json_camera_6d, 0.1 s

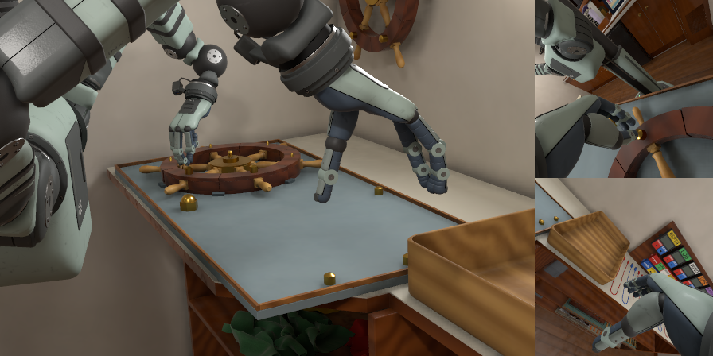R 98 7 686, 7 96 28, 98 -12 18, 81, tips 13 -10 103, 18 89 104, 3 90 105, -11 90 102. L -159 -38 1503, 7 96 27, 46 -27 85, 5, tips 13 -30 105, 20 -47 106, 6 -49 105, -8 -34 55. Base. Camera 438, -7 -96 -27
{"right": {"position": [0.098, 0.007, 0.686], "rotation": [-0.202, -0.257, 0.945, 0.977, -0.118, 0.176], "gripper": 0.081, "thumb": [0.013, -0.010, 0.103], "index": [0.018, 0.089, 0.104], "middle": [0.003, 0.090, 0.105], "ring": [-0.011, 0.090, 0.102]}, "left": {"position": [-0.159, -0.038, 1.503], "rotation": [-0.885, -0.068, 0.460, 0.460, -0.272, 0.845], "gripper": 0.005, "thumb": [0.013, -0.030, 0.105], "index": [0.020, -0.047, 0.106], "middle": [0.006, -0.049, 0.105], "ring": [-0.008, -0.034, 0.055]}, "base": [0.000, 0.000, 0.000]}

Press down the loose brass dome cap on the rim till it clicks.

{"right": {"position": [0.098, 0.007, 0.686], "rotation": [-0.202, -0.258, 0.945, 0.977, -0.118, 0.176], "gripper": 0.081, "thumb": [0.013, -0.010, 0.103], "index": [0.018, 0.089, 0.104], "middle": [0.003, 0.090, 0.105], "ring": [-0.011, 0.090, 0.102]}, "left": {"position": [-0.159, -0.032, 1.504], "rotation": [-0.886, -0.068, 0.459, 0.459, -0.272, 0.846], "gripper": 0.000, "thumb": [0.013, -0.036, 0.105], "index": [0.020, -0.042, 0.106], "middle": [0.005, -0.044, 0.105], "ring": [-0.008, -0.034, 0.055]}, "base": [0.000, 0.000, 0.000]}
